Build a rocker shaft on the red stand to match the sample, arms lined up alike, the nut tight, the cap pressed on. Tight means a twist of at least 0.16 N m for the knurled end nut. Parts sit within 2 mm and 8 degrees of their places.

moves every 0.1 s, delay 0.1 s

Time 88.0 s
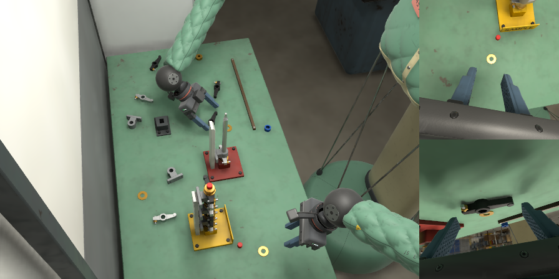C555 R507802484567571478530501595098e538704586 L552765357458590508517500599040e654659271

R500506501
R501504501
R501503501500500500460
R501501501500500500460
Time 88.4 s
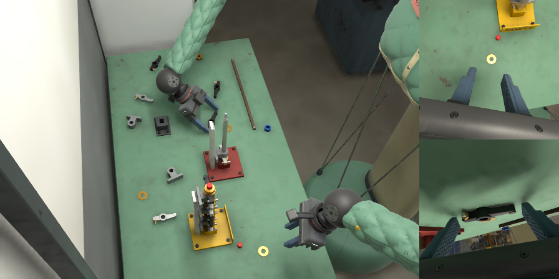C555 R507805484567571478530501595098e538705585 L552765357458590508517500599040e654659271

R501500501500500500460
R501499501500500500490
R501499501501500500490
R501495501501500502490
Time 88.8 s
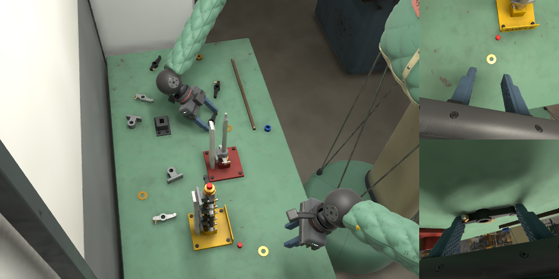C555 R507806484567571478531500595081e538705585 L552765357458590508517500599040e654659271

R501492501502500506500
R501489501504500515500
R501490501507500524500e496474512
R501491501510500532500
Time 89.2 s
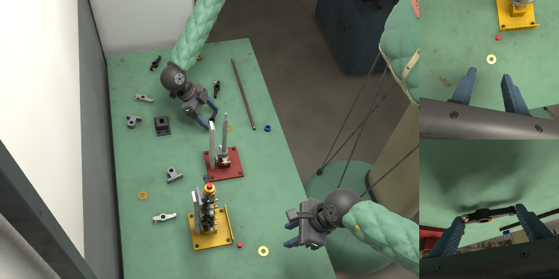C555 R507803485552584484531500595081e538698590 L552765357458590508517500599040e654659271

R500493502511500536500
R500496501511500537500e493477501
R500498501511500536500e490481493
R500499501511499535500
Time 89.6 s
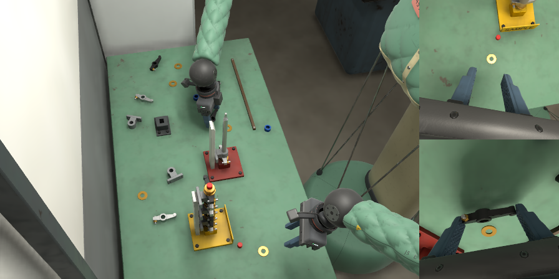C555 R507801485503600499531500595081e536687593 L553765357458590508517500599040e654659271

R499501501511499536500
R500502501512500537500
R500503501511500536500
R500504501510500532500
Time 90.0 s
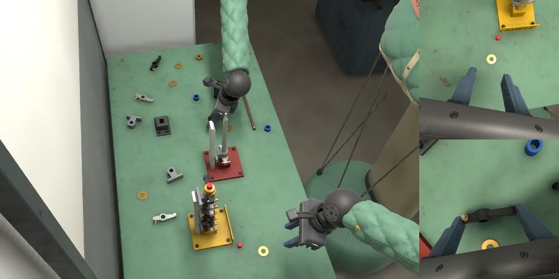C555 R507802485455588514530500595081e533691587 L552765357458590508517500599040e654659271

R500505501508500526500
R501506501505501518500
R500505502503501509500
R501504502
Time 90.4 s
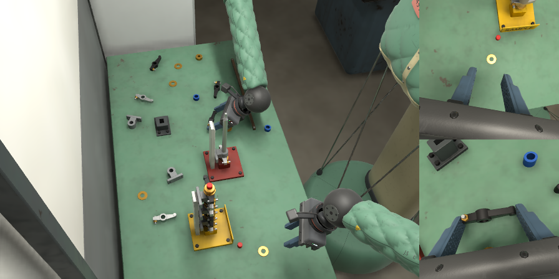C555 R507805485433571521531501595081e532699580 L552765357458590508517500599040e653659271

R501502502501500501517e497500493
hold
hold
hold
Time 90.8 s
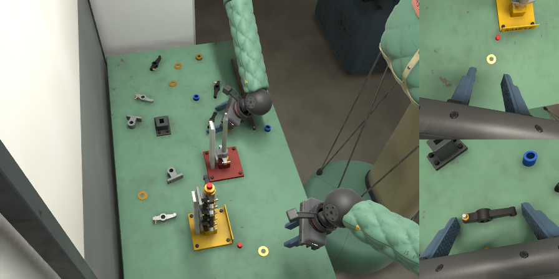C555 R507805485432571522531500595098e532698578 L552765357458590508517500599040e653659271

R500498501499500499500
R500494501499500496500
R501491501497500489500
R501491501493500477500
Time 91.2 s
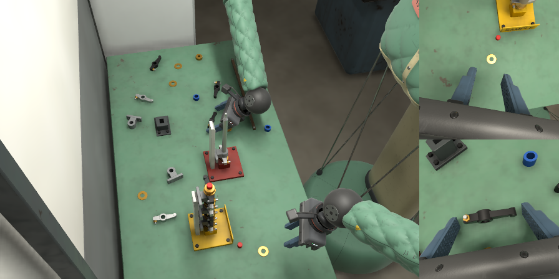C555 R507804485438576520531499595098e532696581 L552765357458590508517499599040e653659271

R502492501490500468500e510486529
R502494501488500462500e521506535
R503497501487500458500e529528532
R501498501486500457500e530542521
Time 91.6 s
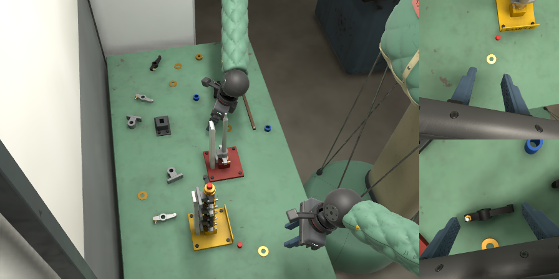C555 R507802485484598507530499595098e540697595 L553765357458590508517500599040e653659271

R501498500486501457500e527551506
R502499500485501456500e517547491
R502499500485500456500
R501498500487500462500
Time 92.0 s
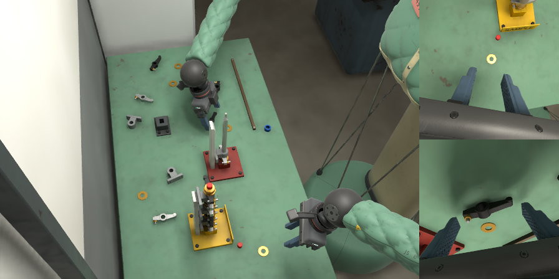C555 R507802485544589487530499595098e548714594 L552765357458590508517500599040e654659271

R501499500491500472500
R502498500494500484500
hold
hold
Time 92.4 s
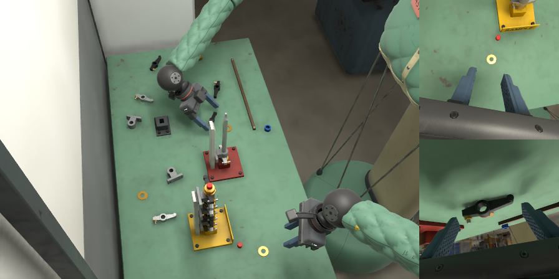C555 R508802484566572478531501595098e547719589 L552765357458590508517499599040e654659271

R500499501500500500500
hold
hold
R501501501
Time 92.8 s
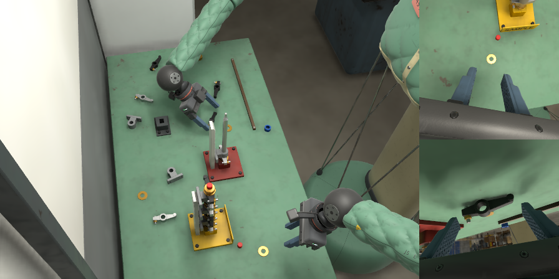C555 R507802484566572478531500595098e547719589 L552765357458590508517500599040e654659271

R502504501500501500500
R502506502500502500500
R501507502
R501506501
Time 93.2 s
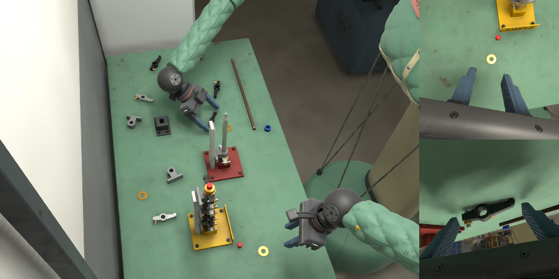C555 R508804484566572477532500595098e548720589 L552765357458590508517500599040e654659271

R501504500500500500460
R501502501500500500460
R501500501500500500460
R501499501500500500460
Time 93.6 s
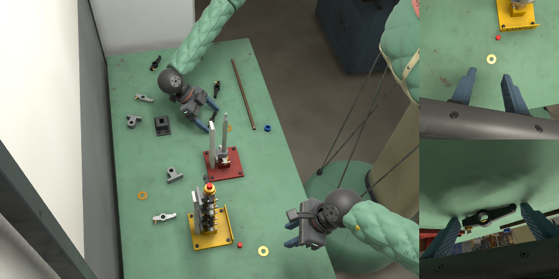C555 R508806484566572477532500595081e548721588 L552765357458590508517499599040e654659271

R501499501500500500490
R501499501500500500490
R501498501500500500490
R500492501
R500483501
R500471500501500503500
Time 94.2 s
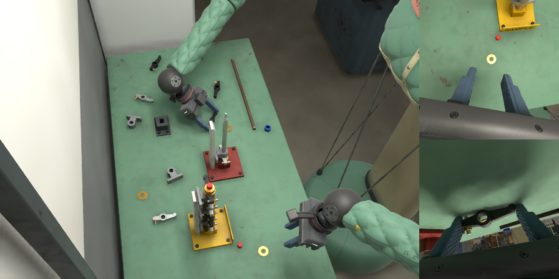C555 R508805484566572478532500595080e548721588 L552765357458590508517500599040e654659271

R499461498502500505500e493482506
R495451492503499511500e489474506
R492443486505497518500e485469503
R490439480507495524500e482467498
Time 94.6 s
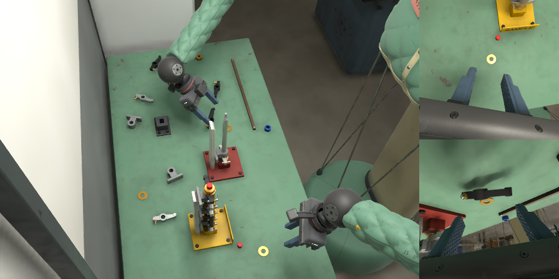C555 R506787482557580481531500595080e545709593 L552765357458590508517500599040e654659271

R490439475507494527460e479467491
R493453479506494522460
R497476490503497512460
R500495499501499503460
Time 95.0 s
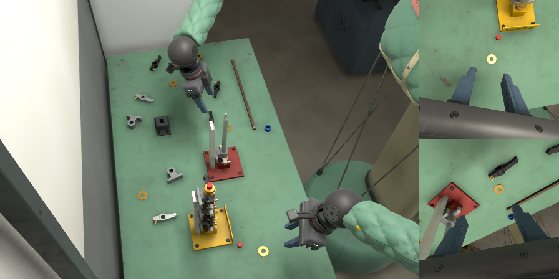C555 R502766473528596493524500597054e539698592 L552765357458590508517499599040e653659271

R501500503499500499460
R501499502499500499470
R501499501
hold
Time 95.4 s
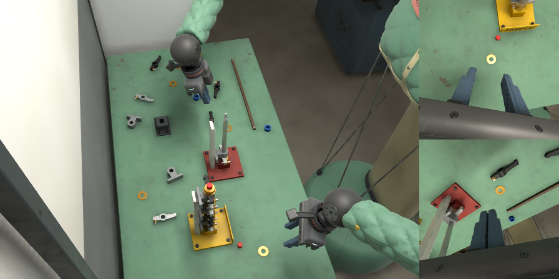C555 R502766473528596493524500597000e539699592 L552765357458590507517500599040e654659271

R502499502500500500540
R502501505500499500540
R503509509500497498540
R505524515499493494540
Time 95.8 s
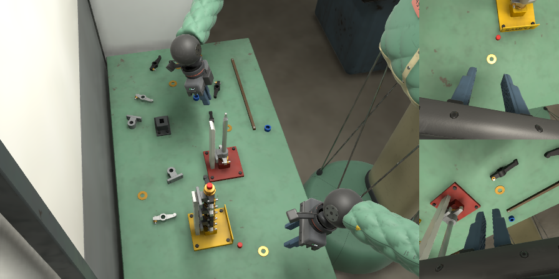C555 R503766474528596493523500597034e540699593 L552765357458590508517499599040e654659271

R507539521498490489540
R508550524498487485533
R508553522499485484500
R506547515499486486500e496521475
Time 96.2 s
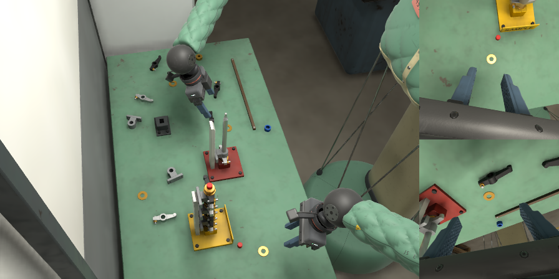C555 R505784482545589497507500600095e542708590 L552765357458590507517500599040e654659271

R505539510500489489500
R503528505500493494500 L501498501
R502519503
R501507502500499500500
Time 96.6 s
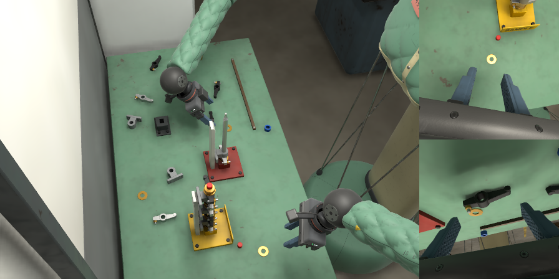C555 R507798485557582503494500600095e541713585 L552765357458590508517499599040e654659271

R501501502
hold
hold
hold
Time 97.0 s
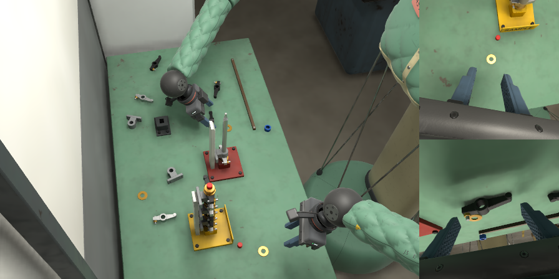C555 R507801486557582504493500600095e541714584 L552765357458590508517500599040e653659271

hold
R500498500
hold
R501499500
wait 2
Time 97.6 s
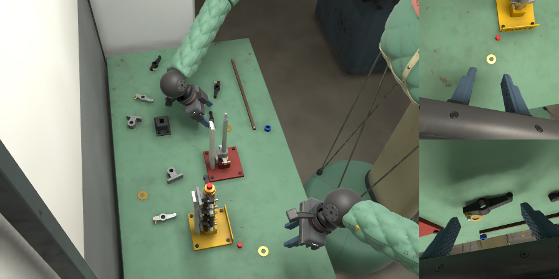C555 R507801485557582504493500600095e541714584 L552765357458590508517500599040e653659271

hold
R501500501499500500500
R501503501498500500500
R501505502497500500500
R500505502496500500500
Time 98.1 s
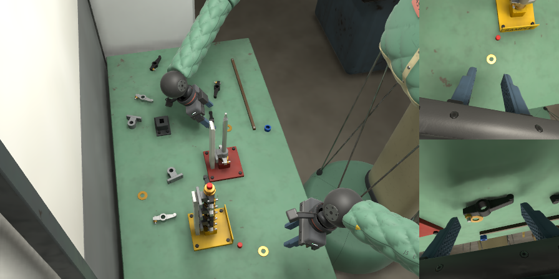C555 R507802485557582502493503600095e542715584 L552765357458590508517500599040e653659271

R500505502
R501505501
R501504500
R501503501
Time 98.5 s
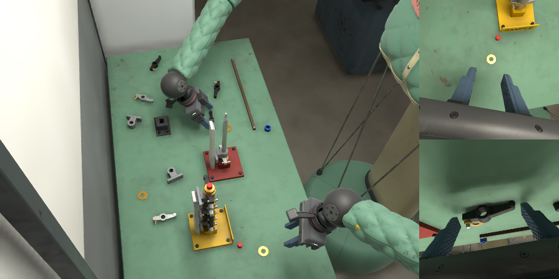C555 R507804485557582500493505600095e543716584 L552765357458590508517500599040e653659271

R501502501
R501502501
R500501501
R501501501
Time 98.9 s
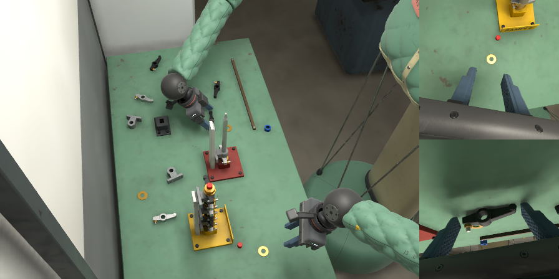C555 R507806485557582500493505600095e543716584 L552765357458590508517500599040e653659271

R501499501
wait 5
R501499501500500500460
R501499501500500500460
R501499501499500500460
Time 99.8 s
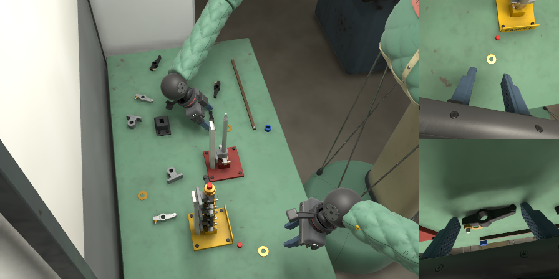C555 R507806486557582500493504600081e543716584 L552765357458590508517500599040e653659271

R501498501499500500460
R501499501500500500490
R501497501500500501490
R500494501500500503490
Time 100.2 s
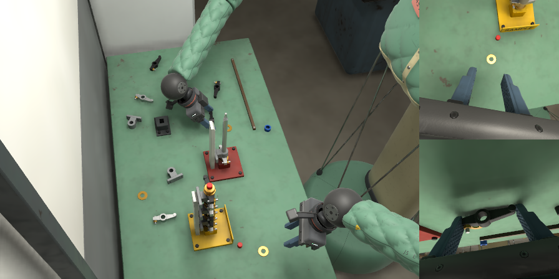C555 R507806486557582500493505600081e543716584 L552765357458590508517500599040e653659271

R500492501499500511500
R500492501499501520500
R500492501500501530500
R500494501499501539500
